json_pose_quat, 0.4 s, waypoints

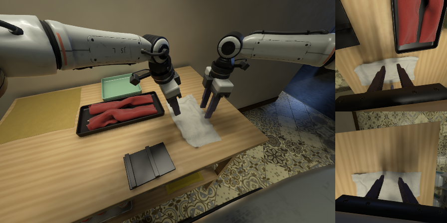R 453 -311 47, 0 7 -100, -97 23 1, 52. L 493 -185 66, 7 -28 -96, 100 2 7, 41. Base. Head -20 46. Camera 146 -28 435, 66 -24 -72, -34 -94 0
{"right": {"position": [0.453, -0.311, 0.047], "rotation": [0.024, -0.620, 0.784, 0.028], "gripper": 0.052}, "left": {"position": [0.493, -0.185, 0.066], "rotation": [0.127, 0.697, 0.701, -0.076], "gripper": 0.041}, "base": [0.000, 0.000, 0.000], "head": [-0.349, 0.799]}

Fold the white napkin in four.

{"right": {"position": [0.462, -0.311, 0.042], "rotation": [0.020, -0.660, 0.750, 0.026], "gripper": 0.049}, "left": {"position": [0.486, -0.191, 0.054], "rotation": [0.108, 0.698, 0.703, -0.079], "gripper": 0.044}}
